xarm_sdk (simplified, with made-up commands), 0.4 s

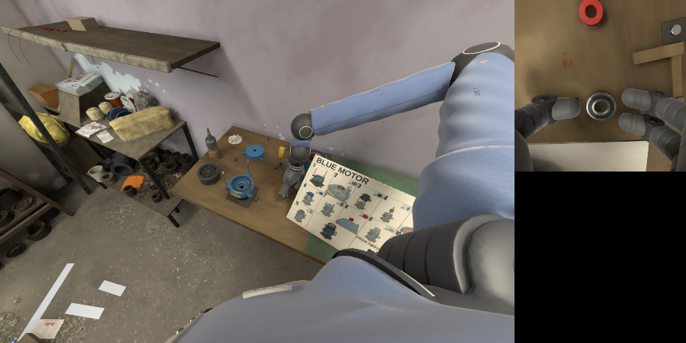R 532 -344 3, 1 0 -100, 47 -88 0, 44, tips 0 -33 159, 15 33 160, -15 33 160. Base. Head -20 49. Camera 129 -34 712, 62 -22 -76, -34 -94 0
arm.set_servo_cartesian([532.2, -343.6, 3.5, 179.9, -0.3, 28.3])
arm.set_gripper_position(245)
arm.move_thumb(0.0, -33.4, 158.5)
arm.move_index(15.2, 33.0, 159.8)
arm.move_middle(-15.2, 33.0, 159.8)
base.move(0.0, 0.0, 0.0)
head.move(-19.7, 49.0)

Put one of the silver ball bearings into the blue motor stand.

arm.set_servo_cartesian([532.0, -343.4, 5.1, 179.9, -0.3, 28.3])
arm.set_gripper_position(165)
arm.move_thumb(0.0, -27.0, 158.5)
arm.move_index(15.2, 24.7, 159.8)
arm.move_middle(-15.2, 24.6, 159.7)
head.move(-19.7, 48.9)
